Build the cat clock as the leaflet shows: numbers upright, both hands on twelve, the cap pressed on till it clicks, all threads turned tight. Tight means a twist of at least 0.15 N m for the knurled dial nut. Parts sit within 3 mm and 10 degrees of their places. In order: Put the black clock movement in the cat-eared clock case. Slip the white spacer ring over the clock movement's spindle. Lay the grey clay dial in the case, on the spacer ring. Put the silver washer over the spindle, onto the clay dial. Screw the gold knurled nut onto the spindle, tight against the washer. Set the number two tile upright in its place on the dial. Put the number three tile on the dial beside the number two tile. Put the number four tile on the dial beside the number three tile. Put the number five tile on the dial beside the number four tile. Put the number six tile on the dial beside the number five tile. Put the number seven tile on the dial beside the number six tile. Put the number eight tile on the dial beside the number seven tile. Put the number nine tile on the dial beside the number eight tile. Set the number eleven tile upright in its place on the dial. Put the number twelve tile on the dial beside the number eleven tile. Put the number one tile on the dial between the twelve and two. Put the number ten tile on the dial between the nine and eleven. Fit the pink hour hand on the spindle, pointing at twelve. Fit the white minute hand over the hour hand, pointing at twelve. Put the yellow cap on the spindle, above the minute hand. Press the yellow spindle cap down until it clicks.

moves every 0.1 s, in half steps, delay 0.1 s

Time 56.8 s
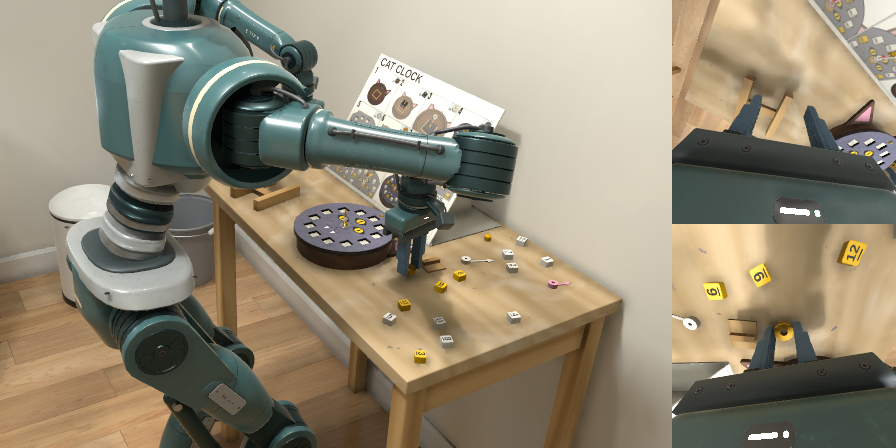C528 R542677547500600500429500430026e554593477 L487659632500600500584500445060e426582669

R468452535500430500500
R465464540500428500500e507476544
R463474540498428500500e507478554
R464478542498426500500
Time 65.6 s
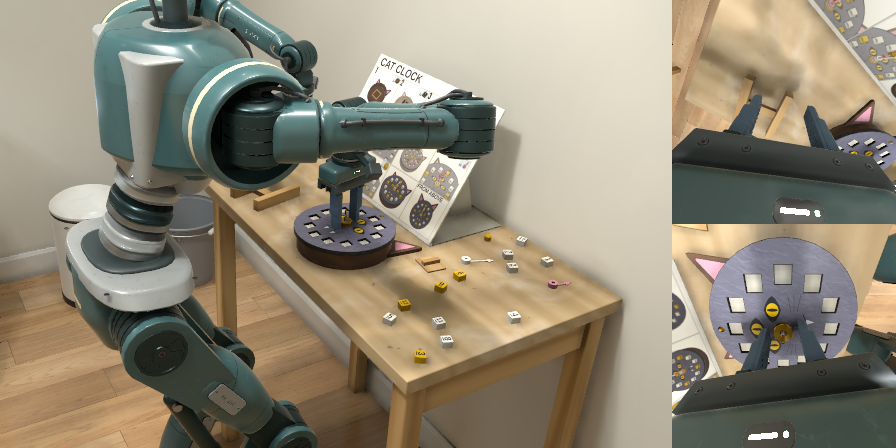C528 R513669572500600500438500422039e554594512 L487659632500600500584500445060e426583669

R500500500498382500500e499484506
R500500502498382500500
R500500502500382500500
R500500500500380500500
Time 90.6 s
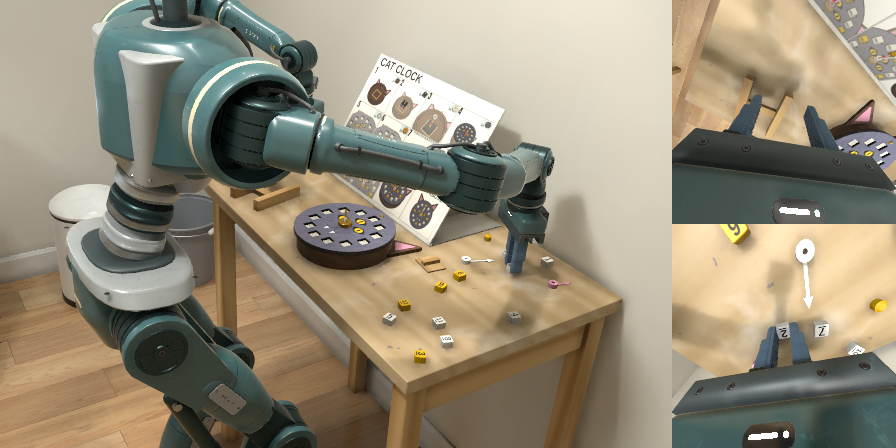C528 R592680554500600500483500599017e554606492 L487659632500600500584500445060e426582669

R441466510500492500500
R413468513498488500500
R393474517498482500500
R387478519500478500500e499486486
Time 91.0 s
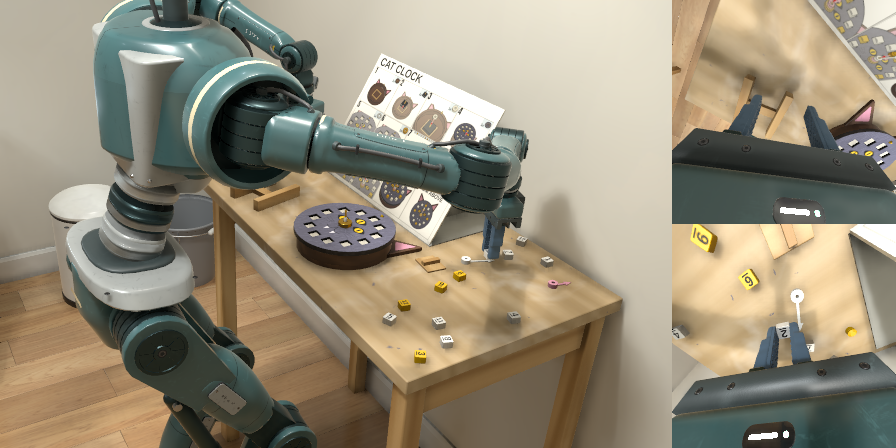C528 R579673556501600500476500597017e554603487 L487659632500600500584500445060e426582669

R385480519500478502500e501486494
R387480519498478502500
R385482519498476502500
R385480519500478500500
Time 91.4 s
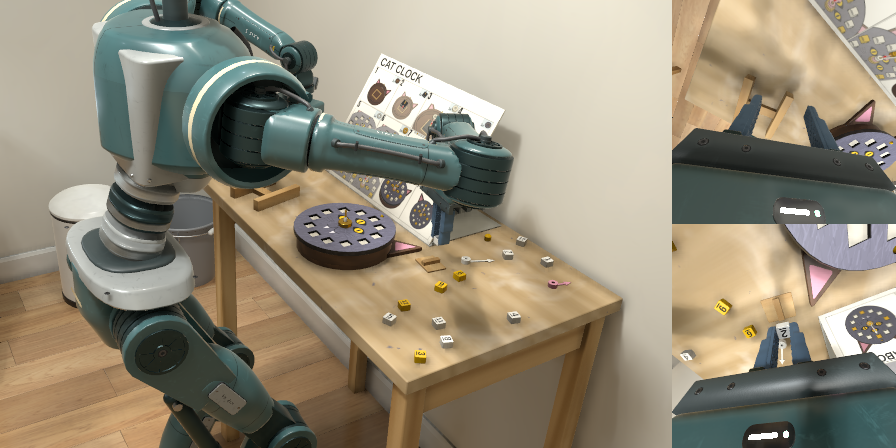C528 R555669560501600500461500592017e555600485 L487659632500600500584500445060e426582669

R389482518500482500500
R400482518500484502500
R423486513498488502500
R447492509
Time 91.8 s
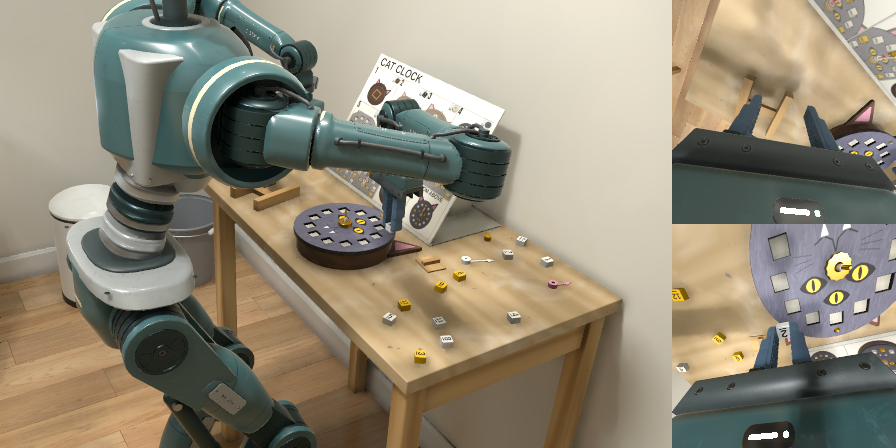C528 R533665564500600500449500586017e555600491 L487659632500600500584500445060e426582669

R475496505500498500500
R492498502
R500500500
hold
hold
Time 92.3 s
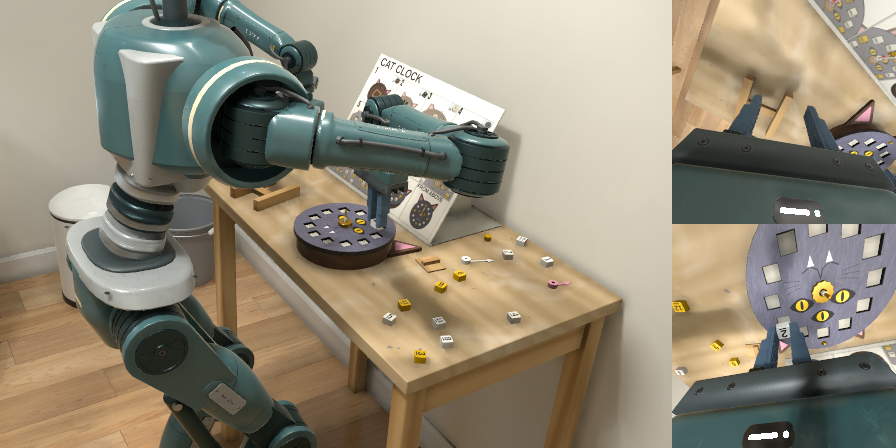C528 R528664564500600500447500585017e555600494 L487659632500600500584500445060e426582669

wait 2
R500512500
R500524500500500502500
R500526500
R502522500
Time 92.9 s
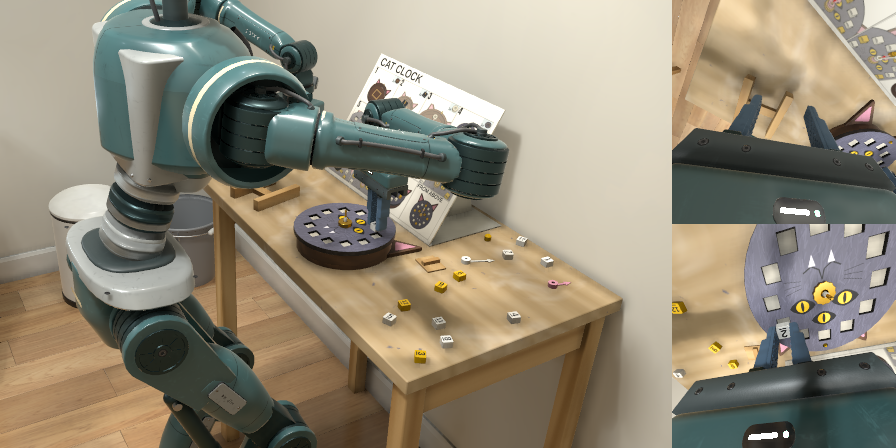C528 R528666564500600500448500585017e555602494 L487659632500600500584500445060e426582669

R500516502
R500512502
hold
hold
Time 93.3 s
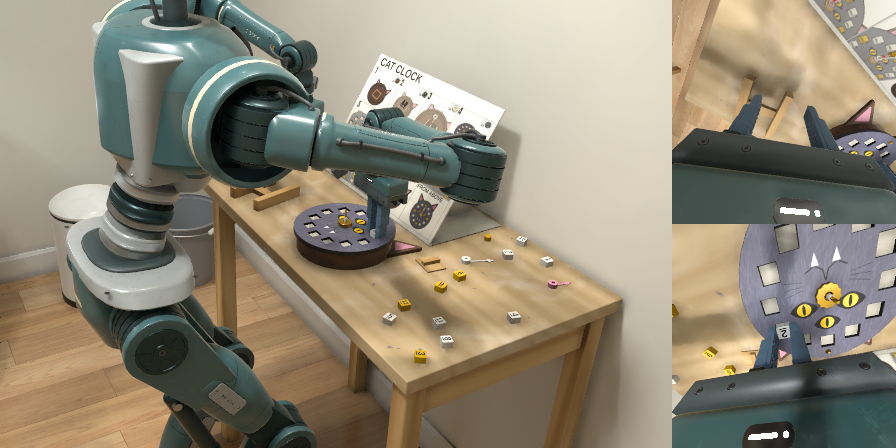C528 R528670565499600500447499585017e555603494 L487659632500600500584500445060e426582669

hold
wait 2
R500502498500500500510
R500502498500500500507
hold
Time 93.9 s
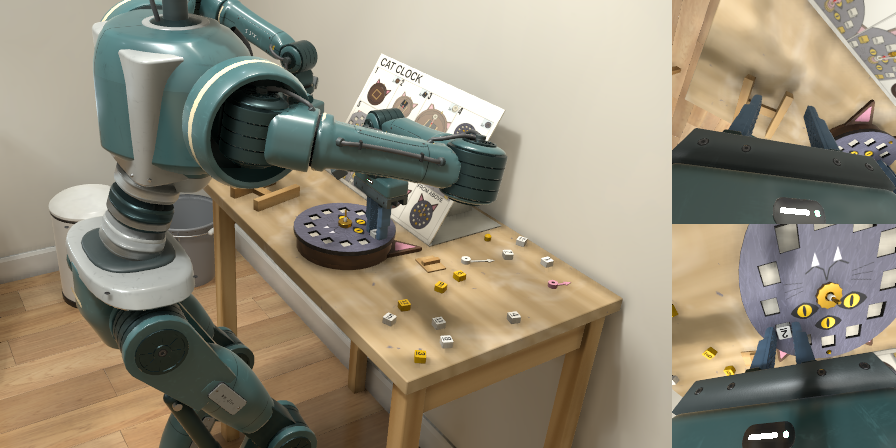C528 R528670564500600500447499585027e555604494 L487659632500600500584500445060e426582669

hold
R500488500
R502466498500502500500e504476497
R505450473500508500500
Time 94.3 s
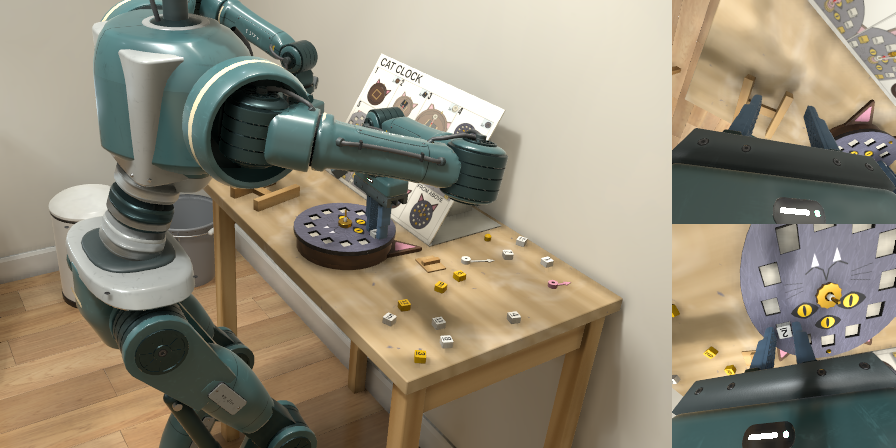C528 R528669564499600500448499585024e555603494 L487659632500600500584500445060e426582669

R511450434500514500500
R517468401500520500500
R519496384500524500500
R521514380498528500507
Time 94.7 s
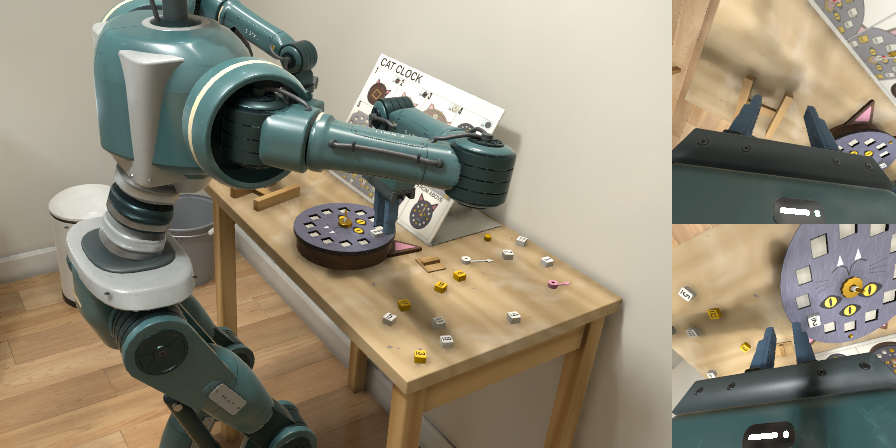C528 R531660549500600501458499591024e554598481 L487659632500600500584500445060e426582669

R521524380498530500500
R520526378500532500500
R520526378500532500500
R520524378498532500500
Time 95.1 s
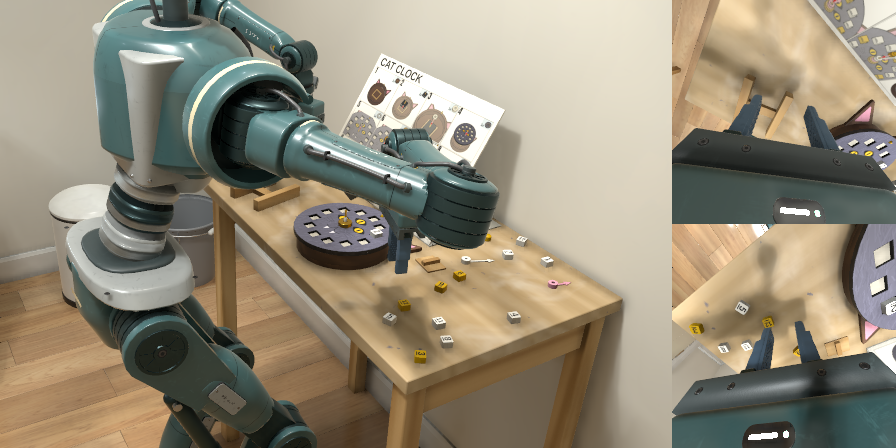C528 R535665524500600501479499598031e543597452 L487659632500600499584500445060e426582669

R523524379498530500500
R523524381500528500500
R521524383500524500500
R516520399500518498500
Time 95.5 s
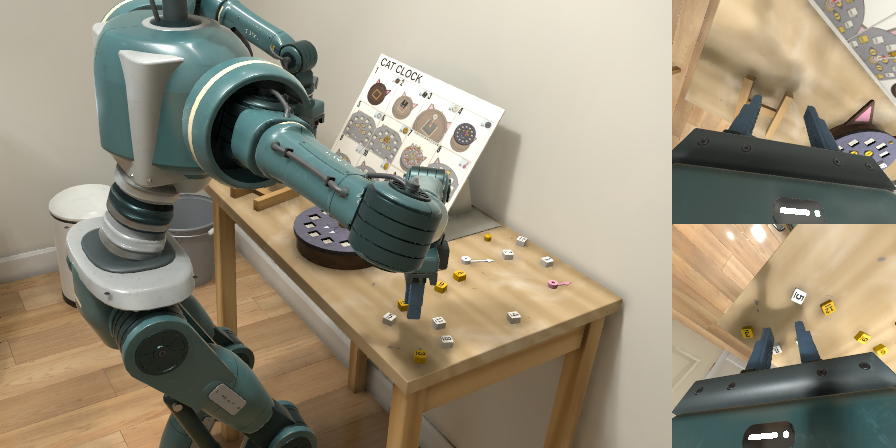C528 R540670498500600501500499600031e522593431 L487659632500600499584500445060e426582669

R512514426500512498500e441488469
R507508456498508500500
R505504483
hold
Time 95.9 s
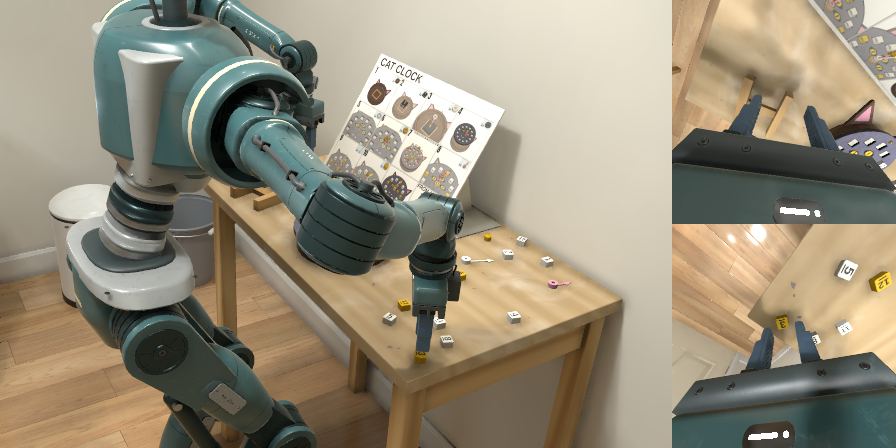C528 R542673485500600500508500600031e508589424 L487659632500600500584500445060e426582669

hold
hold
hold
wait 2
R500516500500498500500
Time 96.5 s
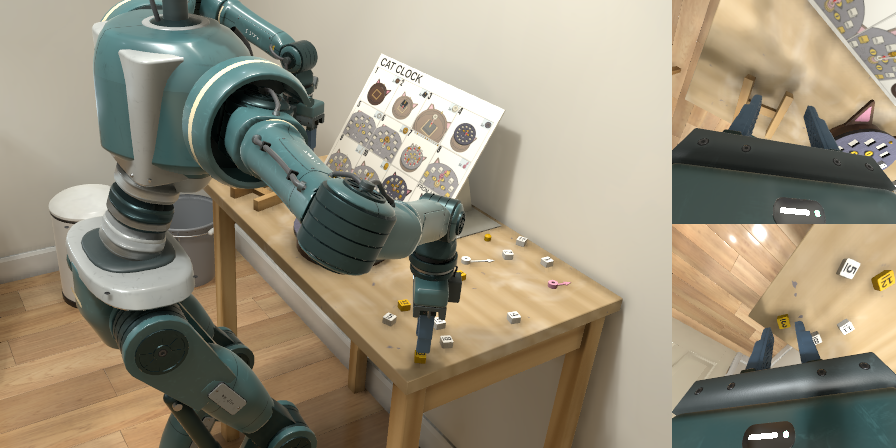C528 R543673485500600500508500600031e508589424 L487659632500600500584500445060e426582669

R498532498
R498536498500498500500
R500526498
R500514500
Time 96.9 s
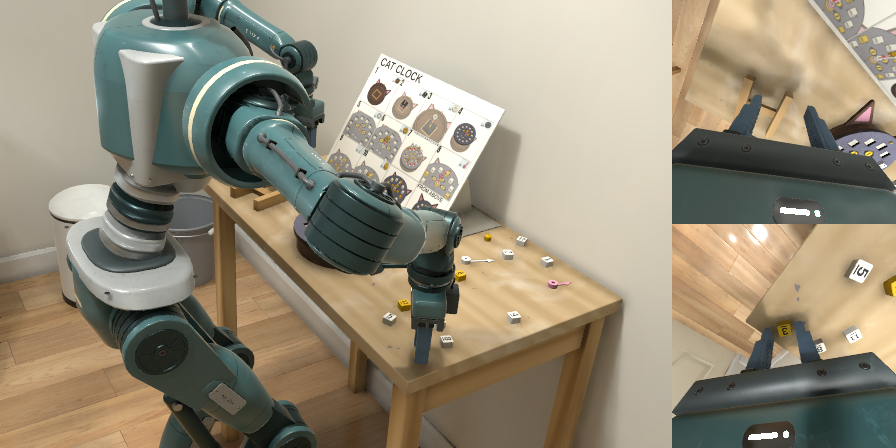C528 R542679484500600500507500600031e511590425 L487659632500600500584500445060e426582669

hold
hold
R500500500500500500479
hold
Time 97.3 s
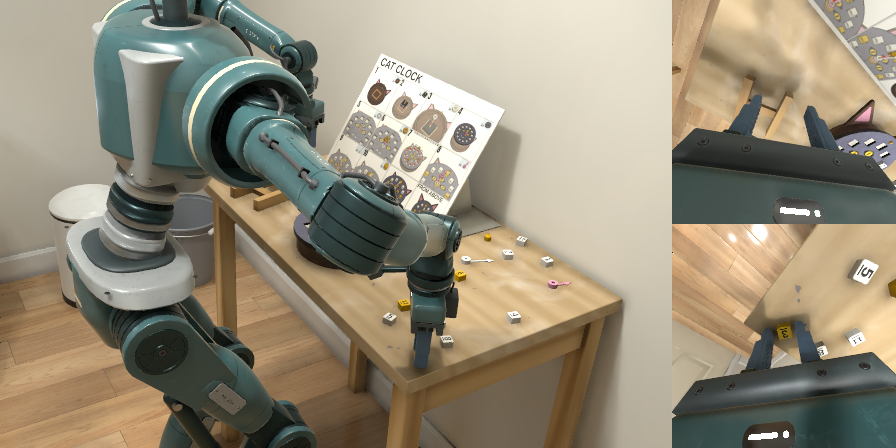C528 R542680484500600500506500600031e511590425 L487659632500600500584500445060e426582669

hold
hold
hold
hold
R497484515500498500493
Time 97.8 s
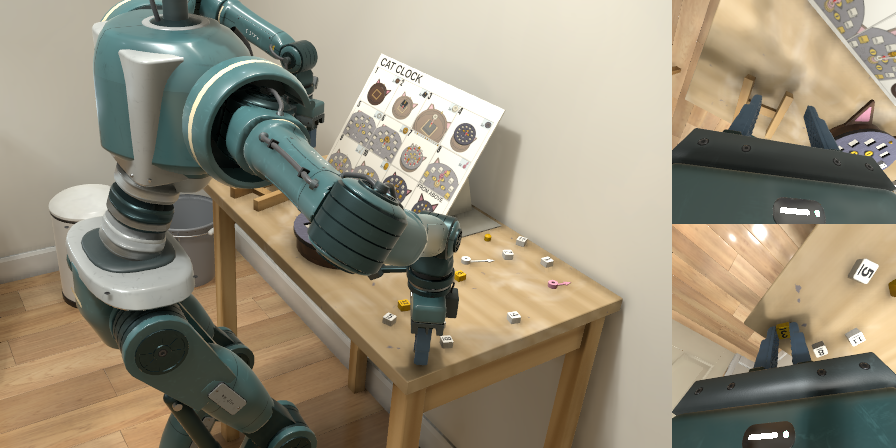C528 R542680484500600500507500600017e511590425 L487659632500600500584500445060e426582669

R491468536500494500500
R482464571500486500500
R471470602500478500500
R467476619500472500500
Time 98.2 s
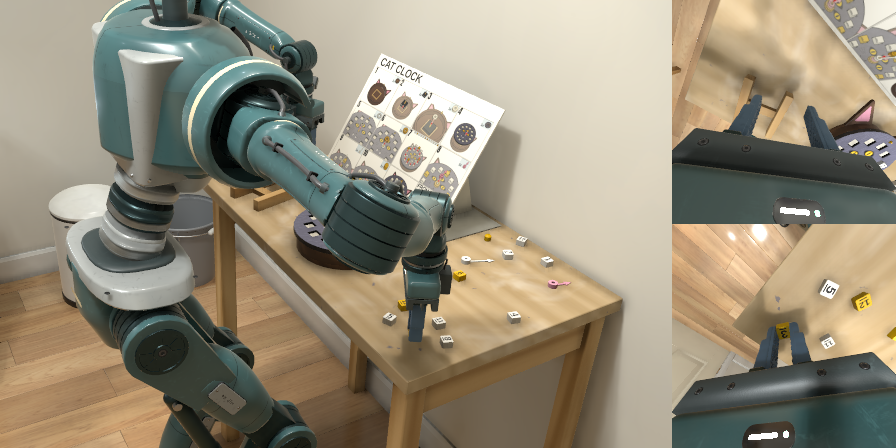C528 R539674495500600500500500600017e515591427 L487659632500600500584500445060e426582669

R466478625500468500500
R466480625500464500500e607526607
R466482625500464500500e601520625
R468482625500464500500e588514635
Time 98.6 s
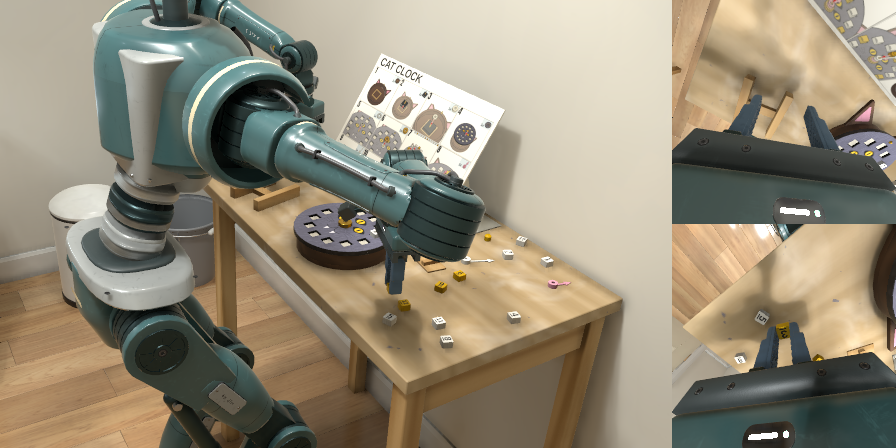C528 R532669521500600500476500597017e537597445 L487659632500600500584500445060e426582669

R468482625500464500500e573510640
R467482621500468500500
R468482615500474502500
R473486591502482502500
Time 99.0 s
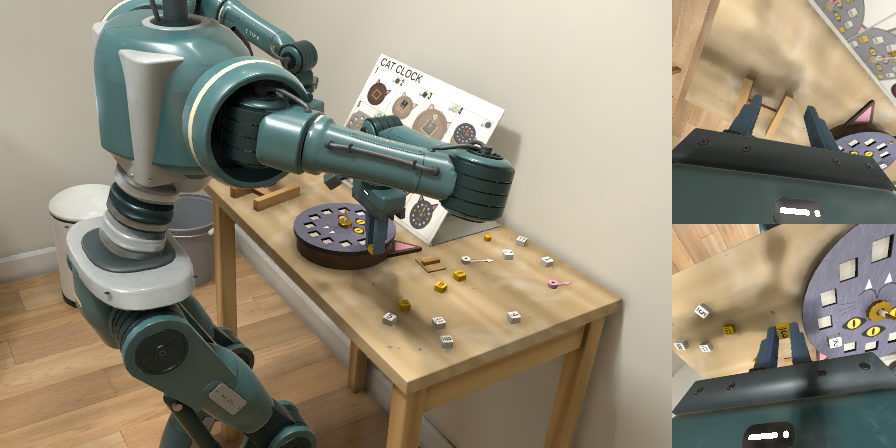C528 R525666547500600499453501588017e552599474 L487659632500600500584500445060e426582669

R482490563502490500500
R490494533
R498498511500498500500
hold
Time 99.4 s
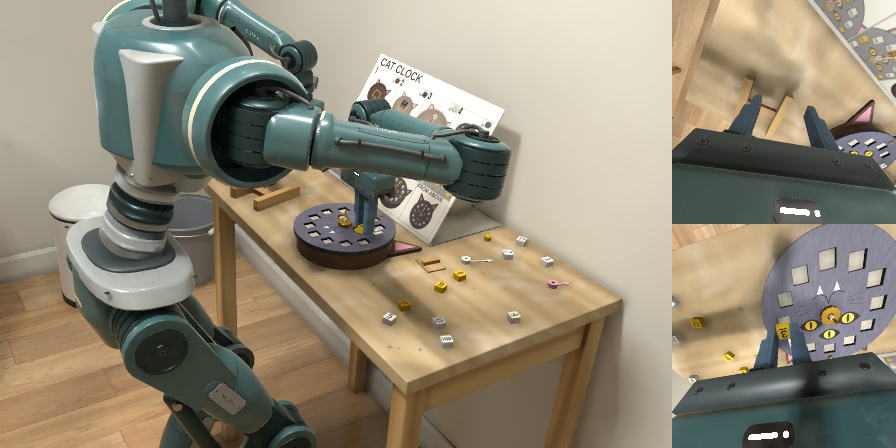C528 R521664558500600500448500585017e555600491 L487659632500600500584500445060e426582669

hold
hold
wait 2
R500512500
R502524502500502502500
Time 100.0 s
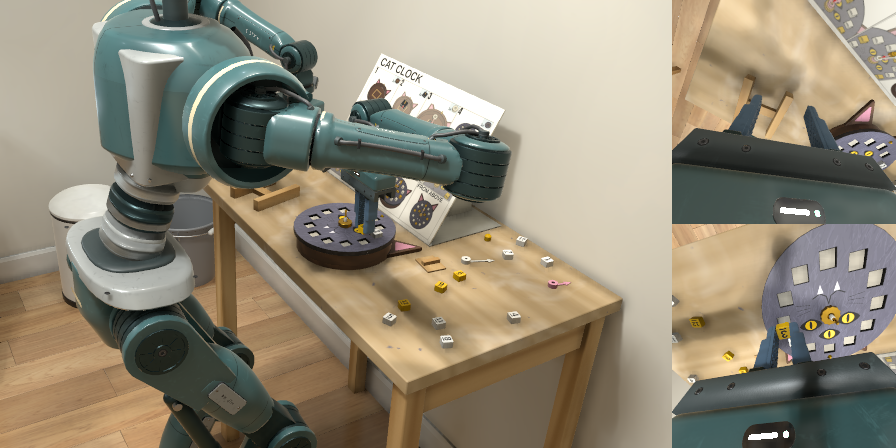C528 R522664558500600500447500585017e555600491 L487659632500600500584500445060e426582669

R502526502
R500520500
R500516500
R500512500
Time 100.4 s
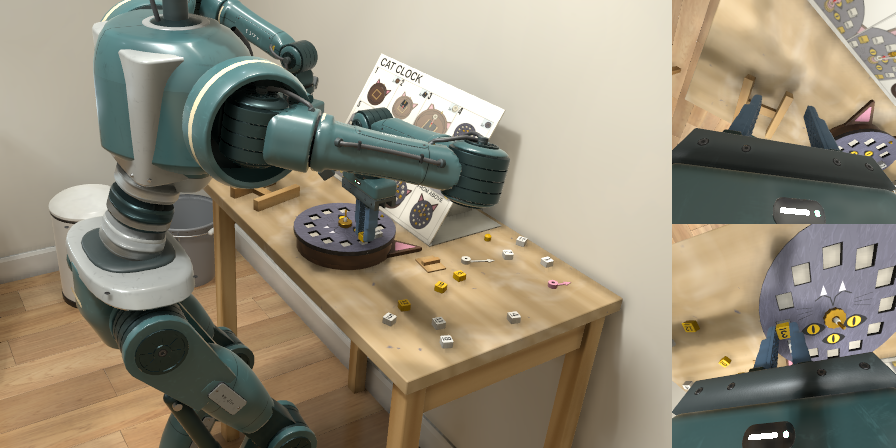C528 R522669558499600500448500585017e555603491 L487659632500600500584500445060e426582669

hold
hold
hold
R500500500
